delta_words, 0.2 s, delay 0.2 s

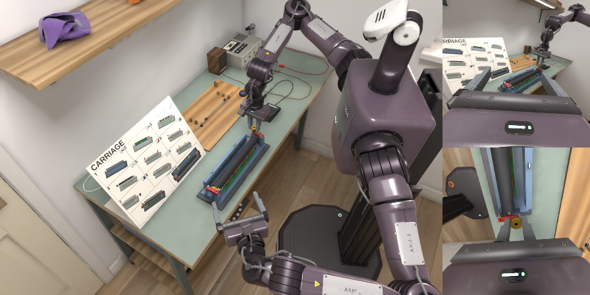R 88 928 936, 0 100 0, -83 0 56, 24. L -1 764 475, -24 10 97, 97 -1 25, 110. Base. Camera 1032, -4 75 67, 100 5 0

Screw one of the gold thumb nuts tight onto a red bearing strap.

R down 5 away 1 tipaway 0 close 24 L right 0 tipaway 0 B500500500
